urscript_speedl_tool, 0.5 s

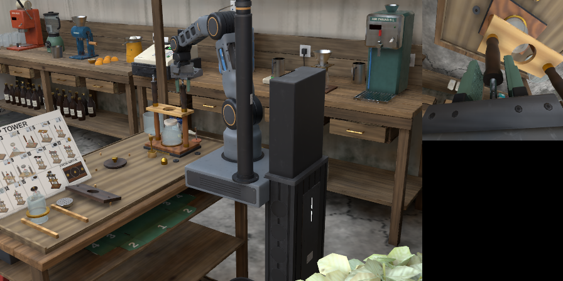R -137 528 2101, -1 100 0, -100 -1 -2, 34. Base. Camera 833, -1 34 94, 100 4 0

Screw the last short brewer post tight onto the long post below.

speedl(in_tool([0.000, -0.001, 0.000, 0.00, 0.00, -0.09]), a=5)
rq_move(255)
set_base([0.000, 0.000, 0.000])
